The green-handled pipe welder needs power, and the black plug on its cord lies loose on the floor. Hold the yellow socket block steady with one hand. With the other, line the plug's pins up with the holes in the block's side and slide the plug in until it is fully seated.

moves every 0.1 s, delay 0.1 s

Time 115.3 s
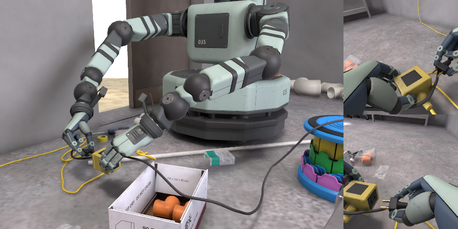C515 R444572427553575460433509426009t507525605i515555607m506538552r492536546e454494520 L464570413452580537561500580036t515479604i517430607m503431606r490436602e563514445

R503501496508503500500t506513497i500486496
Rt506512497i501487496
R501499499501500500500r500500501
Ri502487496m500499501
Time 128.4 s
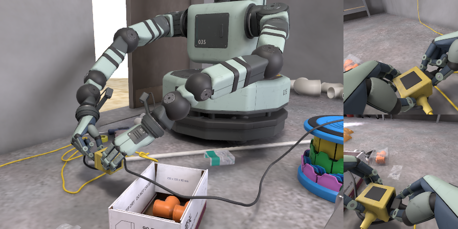C515 R453573422561571465441511420008t506526604i513555606m506538552r491536547e459500516 L465569414452579538562499579039t512482604i517429605m502430607r490439602e564514444

hold
hold
hold
hold
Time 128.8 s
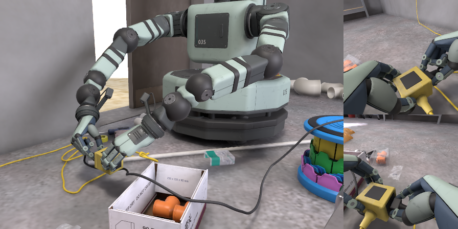C515 R453573422561571465442510419008t507526604i513555606m506538552r491536547e459500516 L465569414452579539562499578039t512482604i517429605m502430607r490439602e564514445

hold
hold
hold
hold
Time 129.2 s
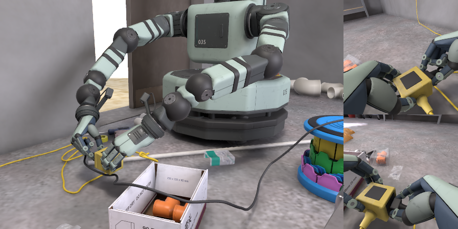C515 R453573422561571465442510419008t507526604i513555606m506538552r491536547e459500516 L465569414452579539562499578039t512482604i517429605m502430607r490439602e564514445

hold
R500499502t509533485i507465483
R499499503t503514496i502486496
R499499502t499500500i500501500
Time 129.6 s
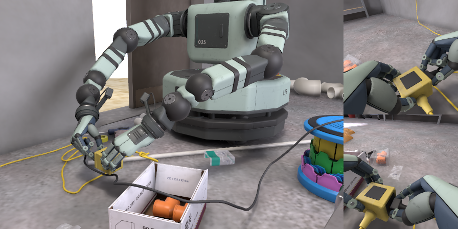C515 R452573423561571465442510419008t507525605i513555606m506538552r491536547e459500517 L465569414452579539562499578039t512482604i517429605m502430607r490439602e564514445

R499499501t500500499
R498500502498499501500t500500499i500501500
R496500502497499502500i500501500 Lt505460482i500519498r500501500
R495501503497499503500t500499500i500503500
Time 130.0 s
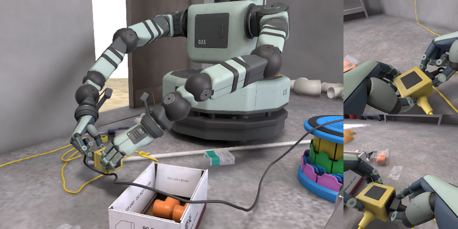C515 R452573423561571464443508419013t507522604i513556606m506538552r491536547e459500517 L464569414452578539563499578039t512482604i517429605m502430607r490439602e564514445

R495500502497499502500t502496500i500505499m500499502r500499502
R498499502498499501500t504493500i500506499m500499506r500499504
R500499501t506494500i500503500m500498506r500499504
Rt504498500i500501500m499499506r500499505
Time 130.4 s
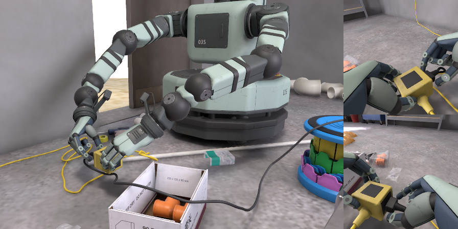C515 R450573424560571463443505418019t509517604i513562605m506537556r491535549e458502518 L464569414452579539563499578039t514482605i517429606m502430608r490440602e564514445

Rt502501500i500499500m499500505r500499504
Rt500504500i500497500r500499504
Rt500506500i500494500
Ri500494500
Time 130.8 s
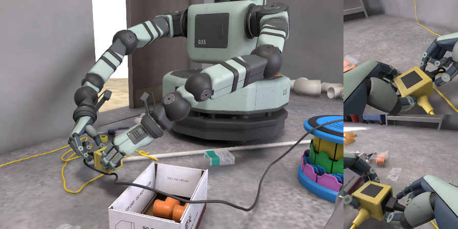C515 R450573424560571463444505418018t512518605i513561606m505536562r491534554e458502518 L464569414452578540563499578039t514482605i517429606m502430608r490440602e564514445

Rt500505500i500493500
Rt500499500i500493500
Rt500499500i500493500
Rt501514496i502486495m500500499r500500499
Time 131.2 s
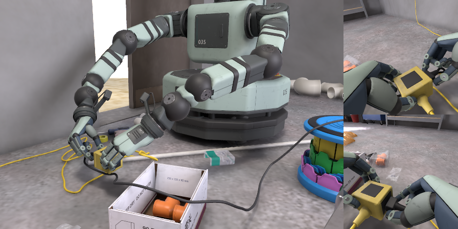C515 R450573424560571463444505418013t512520605i512554606m505537562r491534555e458502518 L464569414452579539563499578039t514482605i517429606m502430608r490440602e564514445

Rt503530489i505474488m500500497r500500498
Rt505540480i507466479 Lt502460482i500519497
R502498499501501500500t505539481i507467480m500500497r500500498 L499498501500498500500
R503498498502502499500t505539481i507466479m500500497r500500498 L498497503500497499500
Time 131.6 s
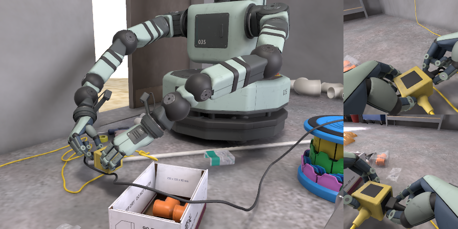C515 R450574424560571463443505418010t512522604i513552606m505537560r492534553e458502518 L464569414452579539563499578039t513482605i517429606m502430608r490440602e564514445

R505498497502502499500i507465479r500500498 L496496504500496498500
R507498497502502498500m500500497r500500498 L495496504501496498500e496503504
R508497497503502498500 L494495506501496499500
R509498496503501498500t508538481m500500498r500500498 L493495507501497500500
